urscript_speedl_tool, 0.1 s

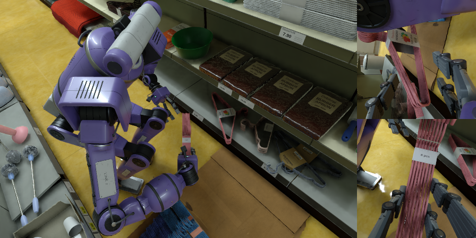R -80 1053 692, -7 61 79, 99 12 0, 41. L -150 1027 954, 49 50 -71, -65 76 8, 74. Camera 1340, -9 74 66, 99 11 0

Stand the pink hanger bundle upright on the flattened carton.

speedl(in_tool([-0.069, 0.044, -0.021, -0.33, -0.10, -0.61]), a=5) # right
rq_move(199) # right
speedl(in_tool([-0.028, 0.004, 0.051, -0.05, -0.09, -0.43]), a=5) # left
rq_move(108) # left
